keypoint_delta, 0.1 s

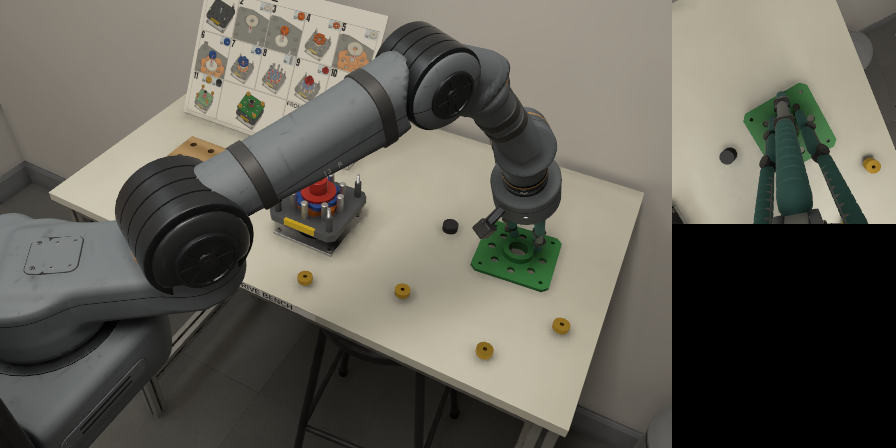R 337 750 770, 30 89 34, 94 -23 -24, 37. Base. Camera 781, 0 69 73, 100 0 0

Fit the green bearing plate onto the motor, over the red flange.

R487498484486506485487510487
